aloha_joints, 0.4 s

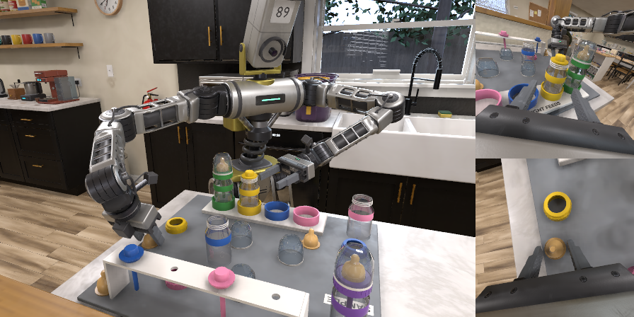R joints 70 76 -79 68 -73 102 -139, 351 -489 29, -32 36 -88, 75 67 0, 49. L joints 86 25 -121 120 -58 -24 -46, 324 -128 94, 13 -98 -17, -99 -14 0, 68. Torso joints 455. Base. Camera 1025 -578 450, -85 42 -33, 45 90 -2
[1.509, 0.430, -2.107, 2.094, -1.020, -0.412, -0.803, 0.62, 1.226, 1.318, -1.387, 1.187, -1.268, 1.784, -2.430, 0.44, 0.455, 0.000, 0.000, 0.000]

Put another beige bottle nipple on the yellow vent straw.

[1.509, 0.430, -2.107, 2.094, -1.020, -0.412, -0.803, 0.62, 1.226, 1.318, -1.387, 1.188, -1.267, 1.785, -2.431, 0.25, 0.455, 0.000, 0.000, 0.000]
